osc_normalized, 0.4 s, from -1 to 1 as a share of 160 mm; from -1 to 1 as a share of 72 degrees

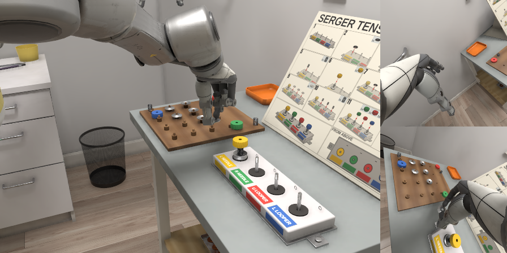R 596 -183 898, 3 -1 -100, 63 78 1, 8, tips 17 34 122, 18 68 124, 7 48 70, -11 45 62. L 584 338 1087, 0 0 -100, -100 0 0, 104, tips 9 10 133, 25 -112 135, 6 -113 135, -11 -113 131. Base. Camera 381 -900 1222, 20 89 -41, 97 -24 -4

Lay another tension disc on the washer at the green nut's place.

[0.150, -0.586, 0.018, -0.012, -0.012, -0.009, 1.00, 0.000, 0.000, 0.000, 0.000, 0.000, 0.000, 0.000, 0.000, 0.000, 0.000, 0.000, 0.000, 0.001, -0.002, 0.000, 0.000, 0.000, 0.000, -1.00, 0.000, 0.000, 0.000, 0.000, 0.000, 0.000, 0.000, 0.000, 0.000, 0.000, 0.000, 0.000, 0.000, 0.000, 0.000]
